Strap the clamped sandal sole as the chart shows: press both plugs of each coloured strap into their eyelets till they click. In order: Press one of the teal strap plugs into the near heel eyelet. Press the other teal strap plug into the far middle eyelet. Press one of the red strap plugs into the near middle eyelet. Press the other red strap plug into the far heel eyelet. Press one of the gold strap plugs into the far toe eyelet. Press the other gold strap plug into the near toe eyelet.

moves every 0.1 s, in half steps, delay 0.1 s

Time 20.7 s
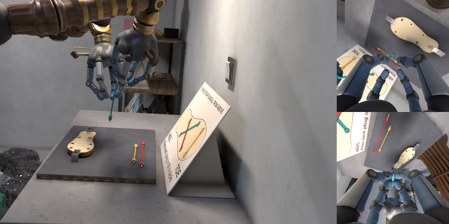C514 R470546539475588540407467515013t500483678i518501678m500515678r486499678e396506464 L452565568520593469405526518038t500529679i529500679m500471679r471500679e376515673

L497498501
hold
hold
hold
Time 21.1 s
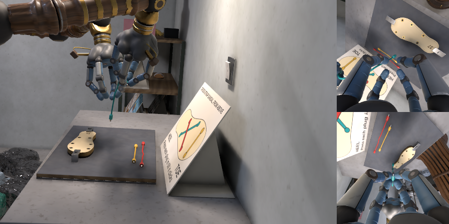C514 R469546540475588540407467515013t500483678i518501678m500515678r486499678e396506464 L452565568520593468405527518038t500529679i529500679m500471679r471500679e376515673

hold
hold
hold
hold
hold
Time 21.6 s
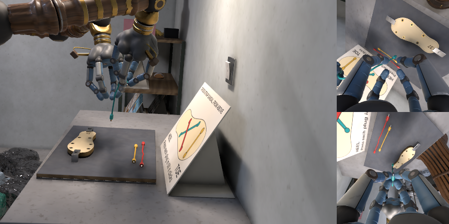C514 R469546540475588540407467515013t500483678i518501678m500515678r486499678e396506464 L452565568520593468405527518038t500529679i529500679m500471679r471500679e376515673

L499506497499500502500t500495500i494500500m500506500r506500500e504500493
L502514497499502502500
L506526494498504503500t500495500m500506499
L510534492497504505500t500497499i495500498m500505498r505500498
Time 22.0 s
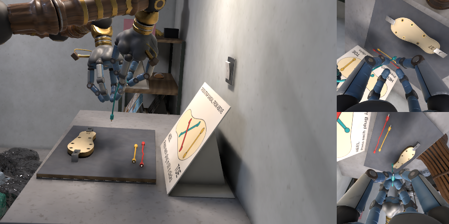C514 R469546540475588540407467515013t500483678i518501678m500515678r486499678e396506464 L453567567519593467405526519029t500524679i524500679m500476679r476500679e376515673

L508534491496504502500t500493497i489500495m500511495r511500495
L505528491497504501500t500499500i499500500m500500501r501500500
L501522491m500497501
L500516493500500500500t500503502m500495502
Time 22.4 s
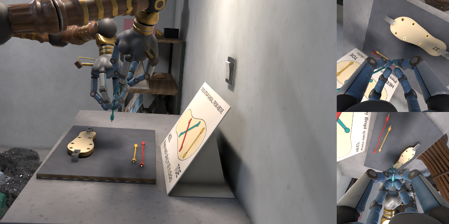C514 R470546540475588540407467515013t500483678i518501678m500515678r486499678e396506464 L455575565515592465405524521019t500520678i519500677m500481678r481500677e377521670

L499510494
L499506497
Lr499500500
hold
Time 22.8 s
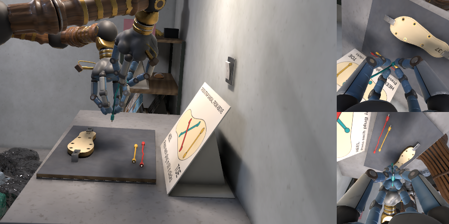C514 R470546540475588540407467515013t500483678i518501678m500515678r486499678e396506464 L455577564515592465405523521025t500522679i521500679m500478678r479500679e378523669

hold
hold
L503508495
L509518489t500497500i498500500m500502500r502500500e509508482
L506518490t500495500i495500500m500504500r505500500e507508485
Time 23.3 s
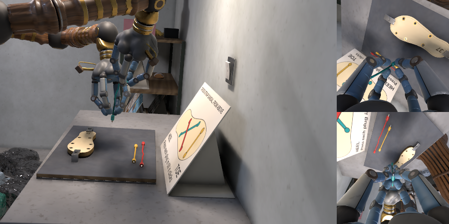C514 R469546540475588540407467515013t500483678i518501678m500515678r486499678e396506464 L456578563515592465405524521025t500522679i521500679m500478679r478500679e378523668

L503510495t500495500m500504500e504508490
L499504497t500495500i495500500m500505500r505500500e503506492
Lt500495500i495500500m500505500r505500500e504500493
L496498500t500494500i495500500m500505500r505500500
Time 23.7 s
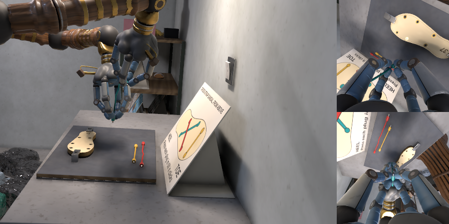C514 R470546540475588540407467515013t500483678i518501678m500515678r486499678e396506464 L457581562515592465405524521014t500516679i516500679m500483679r483500679e379524667

Lt500494500i494500500m500505500r506500500
Li494500500m500505500r506500500
Lt500497498i496500498m500504498r504500498
Lt500492496i490501495m500510495r510500495
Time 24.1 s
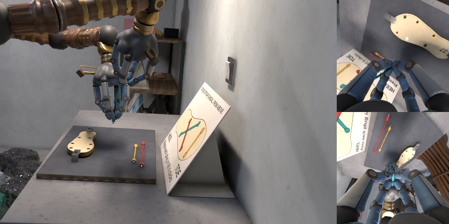C514 R470546540475588540407467515013t500483678i518501678m500515678r486499678e396506464 L457581562515592465405524521007t500512681i513499681m500485681r486500681e379523667

hold
hold
Rt500503499i495499498m500496498r504501498 Lt500490495i487500493m501513493r513500493
Rt500499499i500499499m500502499r498501499 Lt500489494i485500491m501515492r515500491
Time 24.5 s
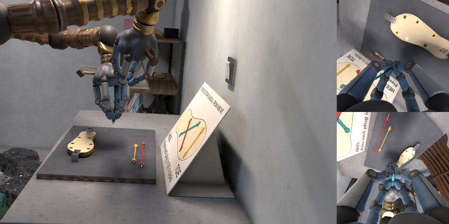C514 R469546540475588540407467515013t500483678i518501678m500515678r486499678e396506464 L457581562515592465405524521005t500511680i512500680m499486680r487500680e379523667

Rt500494500i505499500m500508501r492501501
Rt500493500i506499500m500509501r490500501
Rt500494501i506500501
Ri503500501r496500501
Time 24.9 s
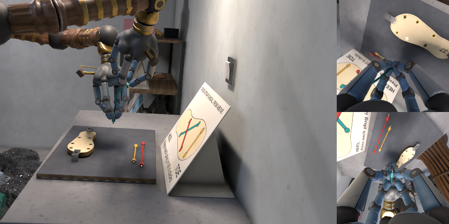C514 R470546540475588540407467515026t500477678i523500678m500522678r478500678e396506464 L457581562515592465405524521004t500510680i512499680m499486680r488500680e379523667

hold
hold
Lt500491495i487501493m501513493r513500493
Lt500492496i488501494m501511494r511500494
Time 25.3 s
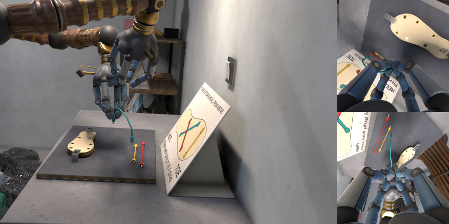C514 R469546540475588540407467515030t500475679i525500679m500524679r475500679e396506464 L457581562515592465405524521004t500510680i512499680m499486680r488500680e379523667

R500494496498500499500
R502488489
R505484484 L489498503502496501500
R510482476 L474500508502490501500
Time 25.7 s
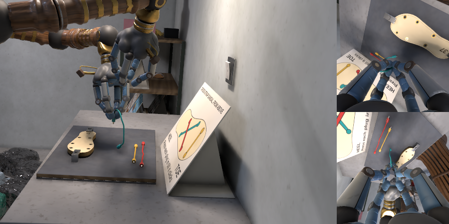C514 R470544538475588540407467515030t500475679i525500679m500524679r475500679e396505465 L457581563515593465405523521005t500510680i512499680m499486680r488500680e379523667

R517486466493500496500 L455500512504484500500
R523496451483500489500e502470515 L436500519508476503500
R529506438474500484500e499468509 L424498524510472504500t500490495i486501493m501513493r513500493
R535516425468500480500e500474507 L420500526509470505500t500490494i485501491m501515492r514500492
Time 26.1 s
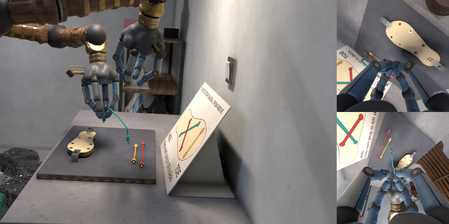C514 R476543529480593532405473518030t500475679i525500679m500525679r475500679e396501465 L446581566519594472403522507005t500510680i512499680m499486680r488500680e376523672

R538522423464500478500e496480502 L423504523509470505500t500489494r515500492
R537524424464500478500e499484502 L427508523509472505500
R532520437469500481500e496490500 L441518520507478504500
R521512459479500485500 L459536512505484503500
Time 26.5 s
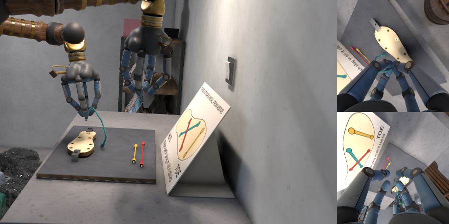C514 R485548511494600508403493522030t500475679i525500679m500525679r475500679e395495463 L429583572522596482403519486004t500510680i512500680m499486680r488500680e371520679

R509506477487500490500 L478546505503492502500
L490548501t500492496i488500494m501512494r511500494
L497536501e500516496
L497522501
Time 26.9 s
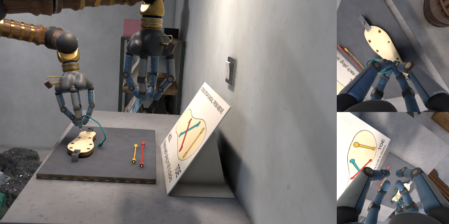C514 R488550507500600500402500522030t500475679i525500679m500525679r475500679e394495461 L425593573521596485403519482005t500510680i512499680m499486680r488500680e370525680

R496498500 L497508501
hold
hold
hold
hold
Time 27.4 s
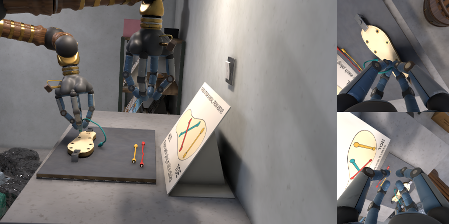C514 R488550507500600500402500522030t500475679i525500679m500525679r475500679e394495461 L425595573521596485403519482005t500510680i512499680m499486680r488500680e370526680

hold
R496498502
hold
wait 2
L495506504490498496500
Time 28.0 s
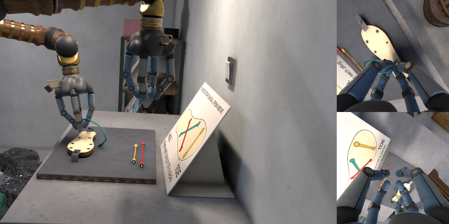C514 R488550507500600500402500522030t500475679i525500679m500525679r475500679e394495461 L425595573521596485403519482005t500510680i512499680m500486680r488500680e370526680

L491514506484498492500
R494498501 L490516508485500491500
L491514506488500493500
L496510502493500496500
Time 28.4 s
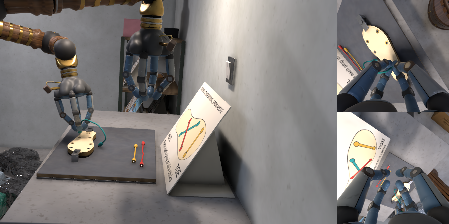C514 R488550507500600500402500522030t500475679i525500679m500525679r475500679e394495461 L424598574526593476405521479005t500510680i512499680m500486680r488500680e362534687

L498508499
L499506497501500503500
L499506497504500505500
L499504497513500513500t500491495i487501493m500513493r512500493
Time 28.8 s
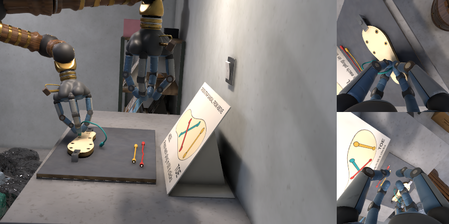C514 R488550507500600500402500522030t500475679i525500679m500525679r475500679e394495461 L424599574527593474405521479005t500510680i512499680m500486680r488500680e361535687

L499504497521500520500t500490494i485501491m500514492r513500492
L500504496521500520500t500492496i489501494m500511495r510500495e552466447
L500506496516500517500m500511494
L498510499510500511500
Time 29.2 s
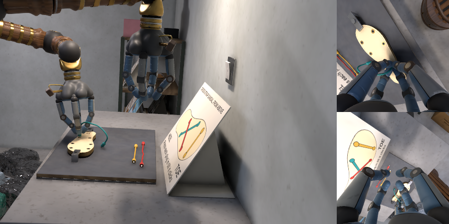C514 R488550507500600500402500522030t500475679i525500679m500525679r475500679e394495461 L425600574516598485403513481004t500510680i512499680m500486680r489501679e369529679

L496514502
L493516503
L493518503
L493516503
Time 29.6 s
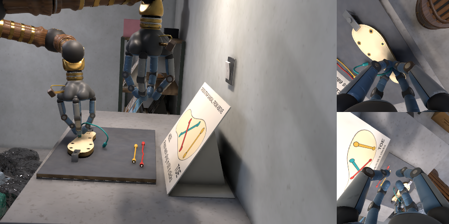C514 R487550507500600500402500522030t500475679i525500679m500525679r475500679e394495461 L425601574512599489402509481004t500510680i512499680m500486680r489501680e372528676

L495510504
L497512501
L501512498
L505512496
